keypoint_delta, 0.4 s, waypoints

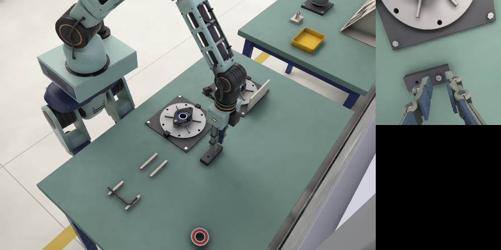R 142 848 640, -1 100 0, 64 0 77, 25. Camera 1769, 4 77 64, 100 -5 0

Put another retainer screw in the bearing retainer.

R502520499
